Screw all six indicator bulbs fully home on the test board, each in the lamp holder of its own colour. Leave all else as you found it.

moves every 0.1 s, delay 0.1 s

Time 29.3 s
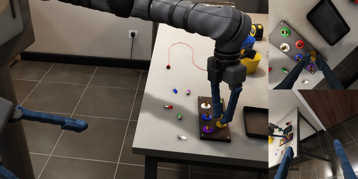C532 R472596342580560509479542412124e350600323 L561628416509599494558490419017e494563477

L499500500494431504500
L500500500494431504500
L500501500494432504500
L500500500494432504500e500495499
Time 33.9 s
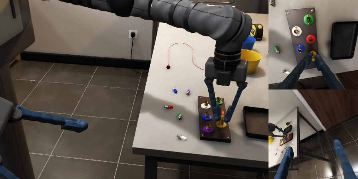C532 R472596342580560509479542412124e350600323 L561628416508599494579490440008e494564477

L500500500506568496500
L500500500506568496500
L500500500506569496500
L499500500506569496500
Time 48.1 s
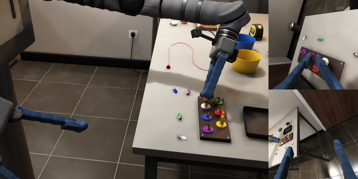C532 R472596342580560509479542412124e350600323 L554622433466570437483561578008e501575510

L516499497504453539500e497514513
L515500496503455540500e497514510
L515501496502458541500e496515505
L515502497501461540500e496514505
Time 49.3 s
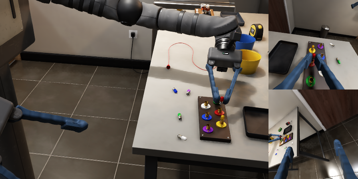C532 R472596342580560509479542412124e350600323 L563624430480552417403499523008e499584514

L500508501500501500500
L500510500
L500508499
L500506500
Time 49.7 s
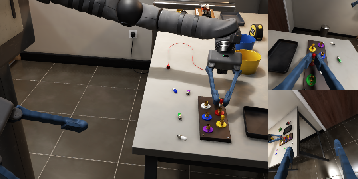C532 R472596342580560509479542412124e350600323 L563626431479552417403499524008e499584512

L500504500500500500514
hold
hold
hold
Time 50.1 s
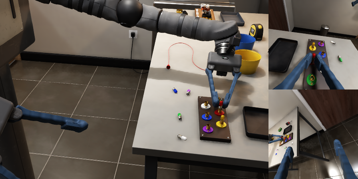C532 R472596342580560509479542412124e350600323 L563628430479552417403499524017e498584511

hold
hold
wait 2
L500499500508500498500
L500498500517500496500
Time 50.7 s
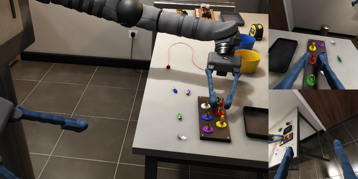C532 R472596342580560509479542412124e350600323 L563628430479554418403499524022e498584511

L501496500526500493500
L500496500531499492500
L500497500534499492500
L500498500535500491500
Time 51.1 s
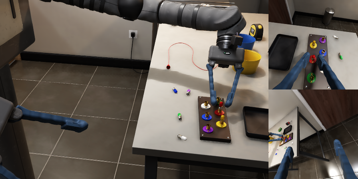C532 R472596342580560509479542412124e350600323 L563627430485576437403500523022e500579512

L500499499535506489500
L500500499534511488500
L500502499535510489500
L500502499533505491478
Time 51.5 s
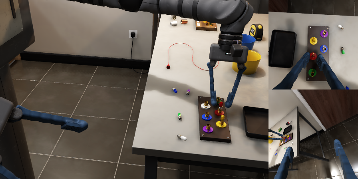C532 R472596342580560509478542412124e350599322 L563627430495598478405503532022e500565495

L500501499524501493500
hold
L500500501504500499500
hold
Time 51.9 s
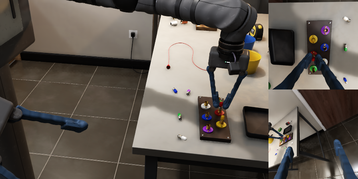C532 R472596342580560509479542412124e350599323 L563627430502600499406502534008e497562483

hold
hold
L500500501501523500500
L500500501501546500500
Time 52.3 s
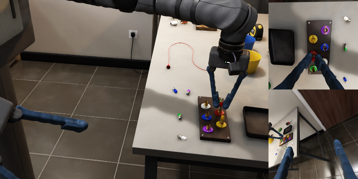C532 R472596342580560509479542412124e350600323 L563627430501600499406502534008e497562482

L500501501501564499500
L501501501501568499500
L501501501501569499500e500500501
L501501501501569500500
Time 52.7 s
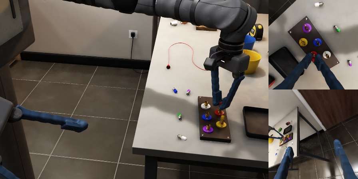C532 R472596342580560509479542412124e350600323 L563627430502600499462501593008e497563482

L501501501501569500500
L501501501501569499500
L501501501501569499500
L501501500501569499500
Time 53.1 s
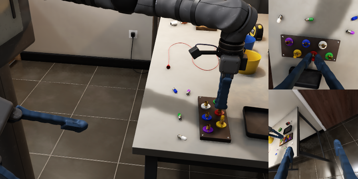C532 R472596342580560509479542412124e350600323 L563627430501600499543500590008e497563482

L501501500501569499500
L501501500501569499500
L501501500501569499500
L501501500501569499500e500499500
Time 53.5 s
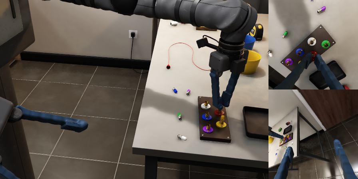C532 R472596342580560509479542412124e350600323 L563627430501600499596499529008e496564481

L500501500501569499500
L500501500501569499500
L500501500501569499500
L500501500501569499500
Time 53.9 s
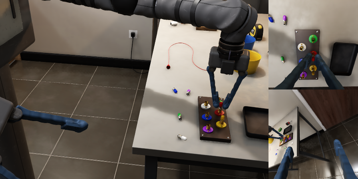C532 R472596342580560509479542412124e350600323 L563627430501600499590498457008e496564482

L500501500501569499500
L500501500501568499500
L500501500501568499500
L500501500501568500500
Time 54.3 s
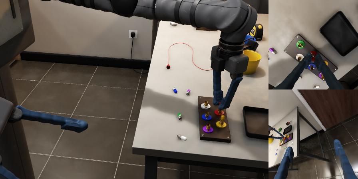C532 R472596342580560509479542412124e350600323 L563627430502600499529498404008e496565482

L500501500501569500500e500498499
L500501500501569499500
L500501500501569499500
L500501501501565499510
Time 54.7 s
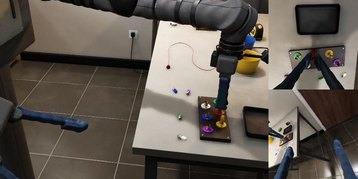C532 R472596342580560509479542412124e350600323 L563627430502600499440500420008e496565481

L500501501501545500508
L500500501500523500500
L500500501500507500500
L500500499500498500500
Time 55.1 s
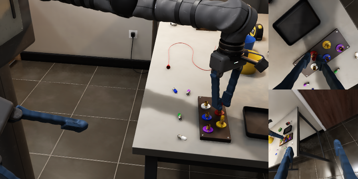C532 R472596342580560509479542412124e350600323 L564627430501600499414501449016e496566481

L500500499500477500500
L500500499499454500500
L500499499499438500500
L500500500499433501500
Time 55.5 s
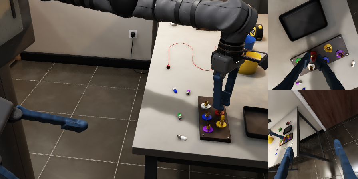C532 R472596342580560509479542412124e350600323 L563627430502600499442500418016e496566481

L500500500499432501500e501496501
L500500500499431501500
L500500501499431500500
L500500500499431501500
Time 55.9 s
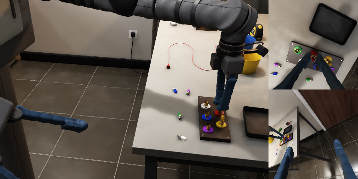C532 R472596342580560509479542412124e350600323 L564627430501600499511499401016e496565481

L500501500499431501500
L500500500499431501500
L499500500499431500500
L499500500499432500500
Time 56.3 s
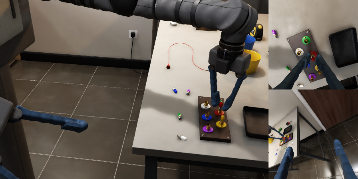C532 R472596342580560509479542412124e350600323 L564627430501600499581498442016e496565481

L500500501499432501500e501496502
L500500500499432501500
L500499500499431501500
L499500500499431501500
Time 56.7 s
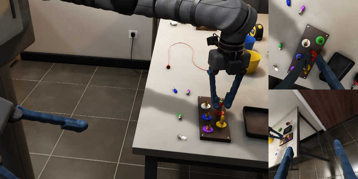C532 R472596342580560509479542412124e350600323 L563627430502600499595499530016e496564482

L500500500499431501500
L500500500499431501500
L500500500499431501500
L500500500499432500500
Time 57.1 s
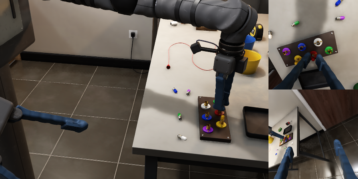C532 R472596342580560509479542412124e350600323 L563627430501600499541500591016e496564481

L500500500499432500500e502496504
L500500500499432500500
L500500501499431501500
L500500500498431501500
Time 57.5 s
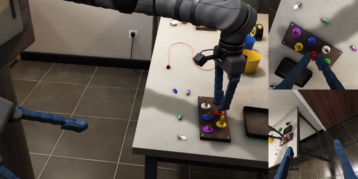C532 R472596342580560509479542412124e350600323 L564627430502600500471501596016e497563482

L500500500498431501500
L500500500499435500500
L500500500499454500500
hold
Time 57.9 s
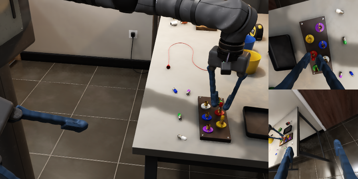C532 R472596342580560509479542412124e350600323 L563627430502600499408502539016e497562482

hold
L500500500500499500484
hold
hold
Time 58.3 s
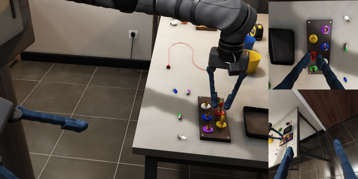C532 R472596342580560509479542412124e350600323 L563627430502600499406502533016e497562483

hold
hold
hold
hold
hold
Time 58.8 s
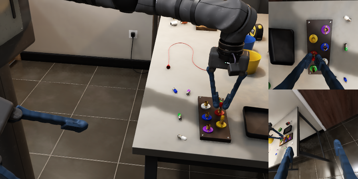C532 R472596342580560509479542412124e350600323 L563627430502600499406502534008e497562483

L500500500501523500500
L500500500501546500500
L500500500501564500500
L500500500501568500500e500500500
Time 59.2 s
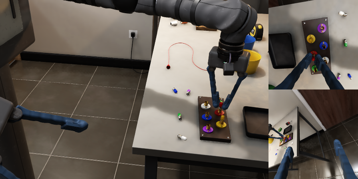C532 R472596342580560509479542412124e350600323 L563627430502600499416502554008e497563482

L500500500501569499500e500499501
L500500500501569499500
L500500500501568499500
L500500500501568499500
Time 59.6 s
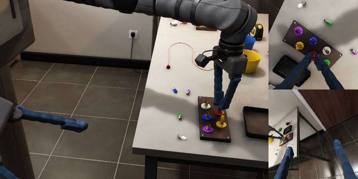C532 R472596342580560509479542412124e350600323 L564628430502600499483501599008e497563482

L500500501502569499500
L500500501502569499500
L500500501502569499500
L500500501501568499500
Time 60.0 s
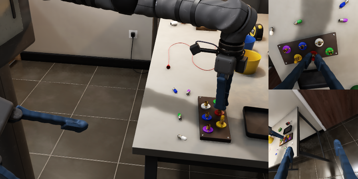C532 R472596342580560509479542412124e350600323 L563628430502600499561500579008e497564482

L500500501501569499500
L500500501502569499500e500499499
L500500501502569499500e500498498
L500500501502568499500e500498499
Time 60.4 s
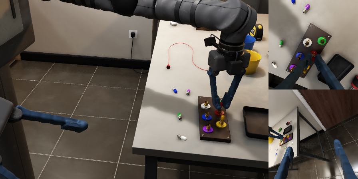C532 R472596342580560509479542412124e350600323 L563628430501600499600499508008e496565482

L501500501501568499500
L501500501501568499500
L501500501501569499500
L501500501501569499500
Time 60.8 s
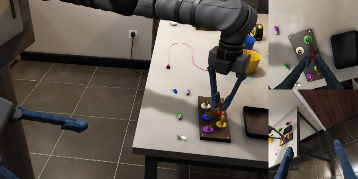C532 R472596342580560509479542412124e350600323 L563628430501600499566499425008e496565481

L501500501501569499500
L501500501501568499500
L501500500501568499500
L501500500501569499500
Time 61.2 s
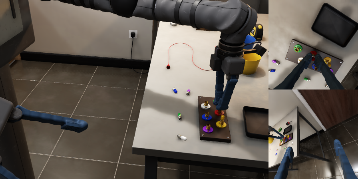C532 R472596342580560509479542412124e350600323 L563628430501600499498499400008e496566481

L501500500501569499500
L501500500501565499510e501499502
L501500500500545500508
L501500500500523500500
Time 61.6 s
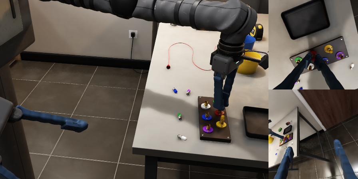C532 R472596342580560509479542412124e350600323 L563628430502600500420501440009e496566481

hold
L500500499500498500500
L500500500500477500500
L500500500499455500500
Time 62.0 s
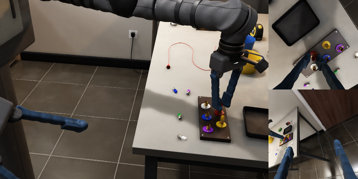C532 R472596342580560509479542412124e350600323 L564628430501600499414501449016e496565480

L500500500499438500500
L500500500499432500500
L500500500499431501500
L500500500499431501500
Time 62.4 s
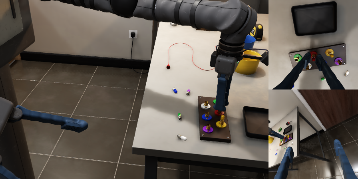C532 R472596342580560509479542412124e350600323 L564628430502600499470500405016e496566481

L500500500499432501500e501497502
L500500499499432500500e501497503
L500500500499432500500
L500500501499431501500
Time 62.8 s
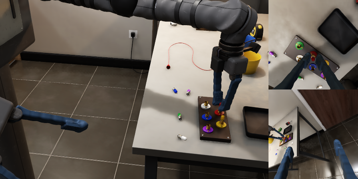C532 R472596342580560509479542412124e350600323 L563628430502600499541499409016e496565481

L500500501499431501500
L499500500499431501500
L499500500499431501500
L500500500499431501500
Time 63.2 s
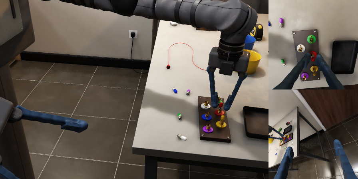C532 R472596342580560509479542412124e350600323 L564628430502600499595498469016e496565481

L500500500499431501500e501496501
L500500499499432500500
L500500501499432500500
L500500501499431501500
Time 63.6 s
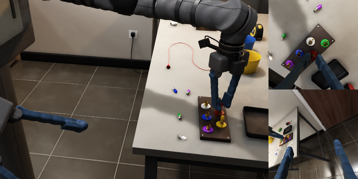C532 R472596342580560509479542412124e350600323 L563628430502600500581499558016e496564482

L500500500498431501500
L500500499499431501500
L500500500499432500500
L500500500499432501500
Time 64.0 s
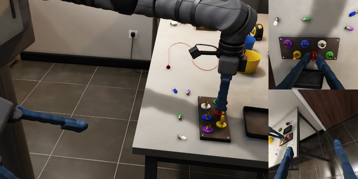C532 R472596342580560509479542412124e350600323 L564628430501600499511501599016e496564481

L500500501499431500500e502496504
L500500500499431501500
L500499500499431500500
L499500499498435501500
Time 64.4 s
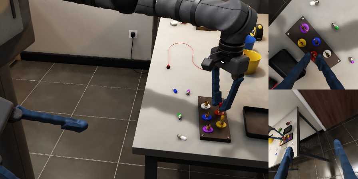C532 R472596342580560509479542412124e350600323 L564628430502600500442501582016e497563482

L500500500499455500500
L500500500499477500500
L500500500500493500500
L500500500500499500484
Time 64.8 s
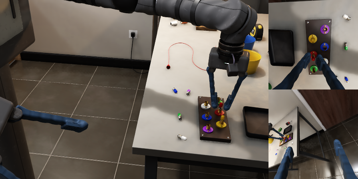C532 R472596342580560509479542412124e350600323 L563628430502600499406502534016e497562482

hold
hold
hold
hold
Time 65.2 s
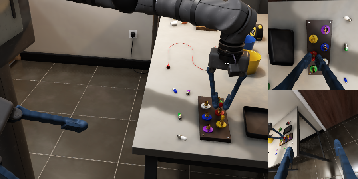C532 R472596342580560509479542412124e350600323 L563628430502600499406502534009e497562482

hold
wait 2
L500500500500523500500
L500500500501546500500
L500500500501564500500
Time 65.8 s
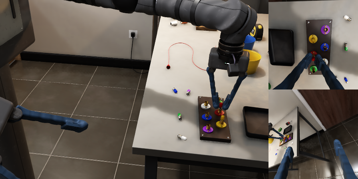C532 R472596342580560509479542412124e350600323 L563628430502600499408502539008e497562482

L500500500501567499500
L500500500501568499500
L500500501501569499500e500499501
L500500501501569500500
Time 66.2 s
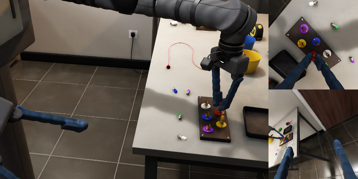C532 R472596342580560509479542412124e350600323 L563628430502600499472502596008e497564482

L500500500501569499500
L500500500501568499500
L500500500502568499500
L500500500502568499500
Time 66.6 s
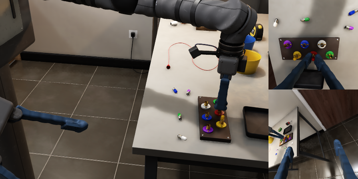C532 R472596342580560509479542412124e350600323 L563628430501600499553501585008e496564482

L500500501501569499500
L500500501501569499500
L500500501501569499500
L500500500501569499500
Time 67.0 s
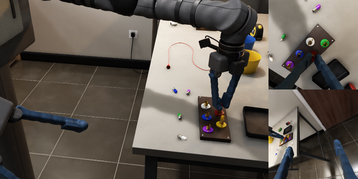C532 R472596342580560509479542412124e350600323 L563628430501600499598499518008e496565481

L500500500501569499500e500498500
L501500500501568499500
L501500500501568499500
L501500500501569499500
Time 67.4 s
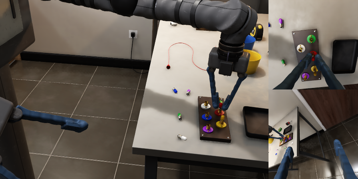C532 R472596342580560509479542412124e350600323 L563628430501600499585499448008e496565481

L501500500501569499500
L501500500501569499500
L501500500501568499500
L500500500500568499500
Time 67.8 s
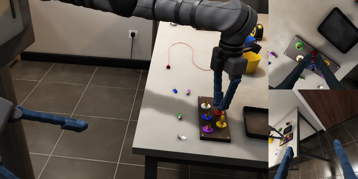C532 R472596342580560509479542412124e350600323 L563628430501600500509500400008e496565480

L500500500500569499500
L500500500500569499500
L500500500501565499510e500498500
L500500500501545500508
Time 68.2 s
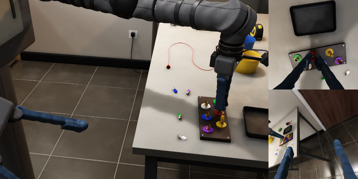C532 R472596342580560509479542412124e350600323 L563628430502600499432500426008e496567481

L500500500500523500500
L500500500500507500500
L501500500500498500500
L500500500500477500500
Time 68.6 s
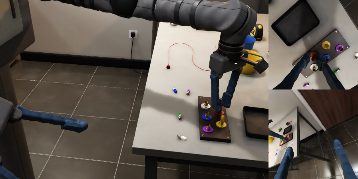C532 R472596342580560509479542412124e350600323 L563628430502600499414501450016e496566481

L500500500499454500500
L500500500499438500500
L500500501499433501500
L500500500499432501500
